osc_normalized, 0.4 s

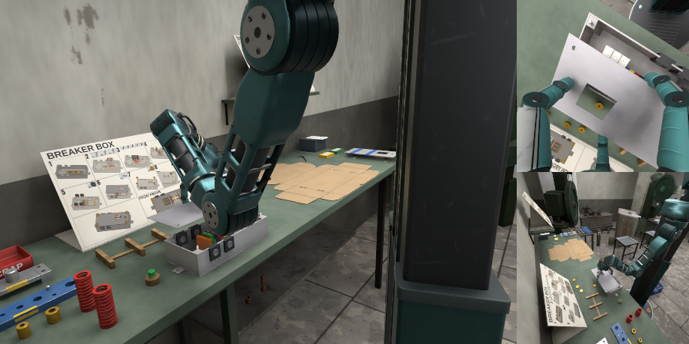R 371 -306 118, -8 -16 -98, 37 91 -18, 126, tips 0 -59 156, 66 38 152, -68 39 152. Base. Camera -31 483 433, 31 -91 -27, -95 -31 -6

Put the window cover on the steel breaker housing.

[-0.059, -0.031, -0.034, -0.010, -0.014, 0.013, -0.50, 0.000, 0.000, 0.000, 0.000, 0.000, 0.000, 0.000, 0.000, 0.000, 0.000, 0.000, 0.000]
